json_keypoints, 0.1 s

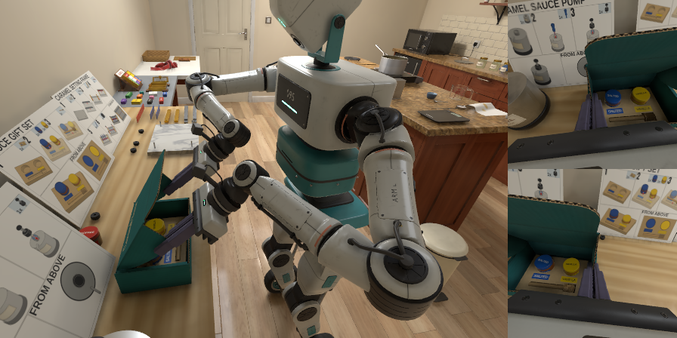R 496 -12 973, 75 -10 -65, -14 -99 -2, 2. L 522 206 975, 76 -8 -64, -8 -100 2, 2. Base. Camera 470 652 1450, -28 -80 -54, -95 30 4
{"right": {"points": [405.9, -0.8, 1051.4, 497.8, -1.3, 973.4, 494.7, -23.1, 973.0]}, "left": {"points": [430.9, 215.0, 1052.0, 521.3, 195.0, 974.8, 523.1, 216.9, 974.4]}, "base": [0.0, 0.0, 0.000]}

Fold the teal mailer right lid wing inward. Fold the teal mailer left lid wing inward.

{"right": {"points": [405.8, -0.5, 1050.9, 497.7, -2.0, 973.0, 494.9, -22.1, 972.7]}, "left": {"points": [431.0, 215.4, 1051.1, 521.2, 196.2, 973.7, 522.9, 216.1, 973.3]}}
